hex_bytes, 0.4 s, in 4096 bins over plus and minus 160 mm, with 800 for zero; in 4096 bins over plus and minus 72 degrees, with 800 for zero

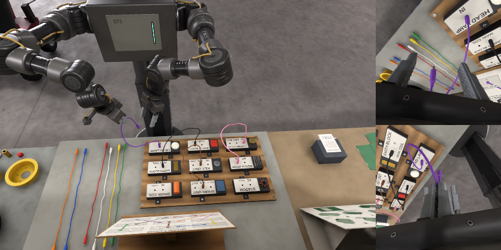R -266 726 595, 25 93 28, -75 0 66, 2. L -185 813 669, -32 92 -25, 62 0 -79, 70. Base. Camera 1032, 0 79 62, 100 0 0

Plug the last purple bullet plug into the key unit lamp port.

800800800800800800FF07B27EF7957F88668045DE800800800
